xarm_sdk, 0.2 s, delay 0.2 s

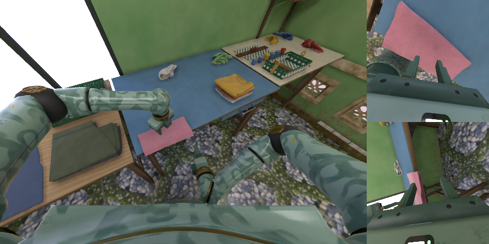R 367 -69 787, 87 11 -48, -45 -26 -86, 60. L 461 99 857, 7 6 -100, 79 -62 2, 42. Base. Head 0 54. Camera 137 0 1369, 58 0 -81, 0 -100 0
right.set_servo_cartesian([366.6, -68.9, 786.9, -119.5, -10.3, -77.1])
right.set_gripper_position(467)
left.set_servo_cartesian([461.2, 99.2, 857.3, 178.6, -5.2, 52.0])
left.set_gripper_position(323)
base.move(0.0, 0.0, 0.0)
head.move(0.0, 54.4)

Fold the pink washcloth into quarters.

right.set_servo_cartesian([394.3, -61.2, 778.9, -104.4, -5.7, -76.6])
right.set_gripper_position(513)
left.set_servo_cartesian([516.7, 65.5, 846.4, 179.0, -5.7, 39.8])
